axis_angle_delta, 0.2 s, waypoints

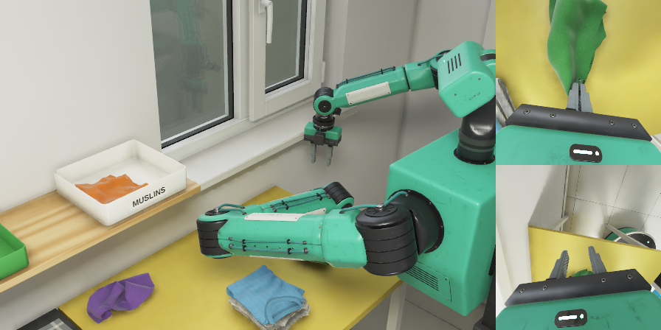R 682 -257 943, 0 1 -100, -90 -43 0, 40. L 453 -19 834, 24 -7 -97, -31 -95 -1, 2. Base. Camera -458 1077 1907, 65 -58 -49, -67 -75 0

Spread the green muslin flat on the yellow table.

right position: 0.0 0.0 0.0
left position: -1.6 0.5 -1.1; rotation: 0.01 -0.95 -0.31 0.8; gripper: 0.0
base: 0.0 0.0 0.0
